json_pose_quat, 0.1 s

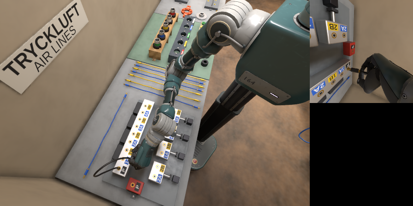R 506 -183 151, 50 -57 -65, 68 72 -11, 0, tips 18 39 106, 19 54 107, 7 45 63, -10 43 56, -22 42 51. Base. Camera 515 -52 821, -36 -31 -88, -68 74 2
{"arm": {"position": [0.506, -0.183, 0.151], "rotation": [0.369, 0.314, 0.852, -0.202], "gripper": 0.000, "thumb": [0.018, 0.039, 0.106], "index": [0.019, 0.054, 0.107], "middle": [0.007, 0.045, 0.063], "ring": [-0.010, 0.043, 0.056], "little": [-0.022, 0.042, 0.051]}, "base": [0.000, 0.000, 0.000]}

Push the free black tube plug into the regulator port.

{"arm": {"position": [0.538, -0.153, 0.147], "rotation": [0.433, 0.397, 0.782, -0.209], "thumb": [0.022, 0.068, 0.081], "index": [0.026, 0.026, 0.082], "ring": [-0.011, 0.043, 0.056]}}
